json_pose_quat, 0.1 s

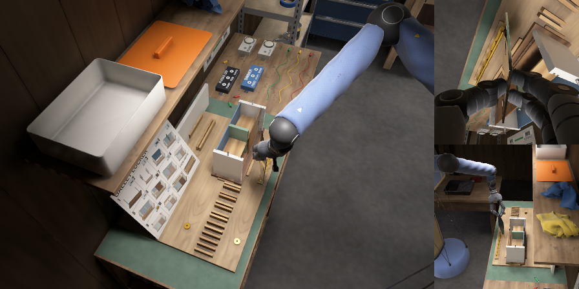R 797 -287 253, 26 -38 -89, 88 48 6, 0, tips 0 -10 176, 15 10 178, -15 10 177. Base. Camera 615 493 1332, 28 -54 -79, -89 -45 -1
{"arm": {"position": [0.797, -0.287, 0.253], "rotation": [0.215, 0.502, 0.832, -0.096], "gripper": 0.000, "thumb": [0.000, -0.010, 0.176], "index": [0.015, 0.010, 0.178], "middle": [-0.015, 0.010, 0.177]}, "base": [0.000, 0.000, 0.000]}

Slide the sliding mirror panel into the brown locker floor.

{"arm": {"position": [0.815, -0.303, 0.253], "rotation": [0.209, 0.568, 0.787, -0.116], "thumb": [0.000, 0.016, 0.162], "index": [0.015, -0.010, 0.168], "middle": [-0.015, -0.009, 0.168]}}
